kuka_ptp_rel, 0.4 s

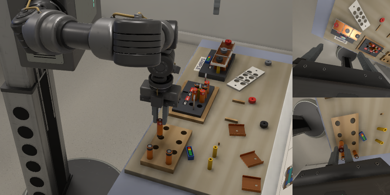R joints 110 35 -120 131 -66 1 -78, 406 -241 128, 0 0 -100, 99 -16 0, 17. L joints 125 30 -121 96 -75 28 152, 546 270 277, 0 0 -100, 0 -100 0, 110. Torso joints 745. Base. Camera 526 -1225 949, -13 79 -60, 99 16 -1

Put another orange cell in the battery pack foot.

R: PTP_REL {A1 1.28, A2 -15.09, A3 4.20, A4 -11.43, A5 0.94, A6 7.71, A7 -8.87}
R: GRIP(11.5)
L: PTP_REL {A1 0.26, A2 -0.05, A3 0.18, A4 0.33, A5 -0.15, A6 0.07, A7 0.34}
SET_torso({t1 -1.1})
